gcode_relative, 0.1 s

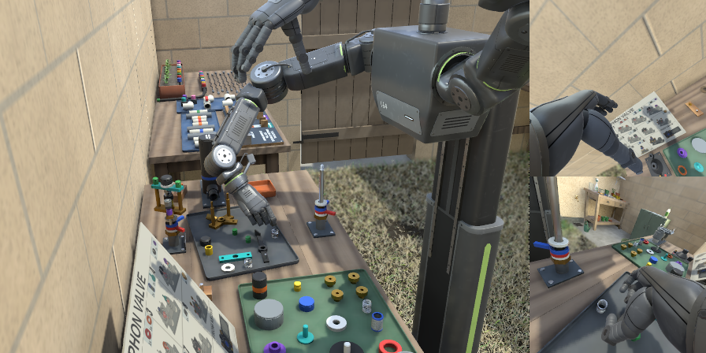R 439 -71 902, -36 -10 -93, -27 96 0, 25, tips 13 13 91, 13 65 92, 5 37 62, -8 34 55, -18 32 50. L 542 341 1383, 0 0 -100, -100 0 0, 81, tips 13 10 103, 18 -89 104, 3 -90 105, -11 -90 102, -24 -88 86. Base. Camera 745 993 1522, -25 -88 -40, -96 28 -3

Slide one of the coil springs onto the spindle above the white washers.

T1 G91 G1 X-5.7 Y-0.2 Z-8.3 A0.0 B0.0 C0.0 S18.2
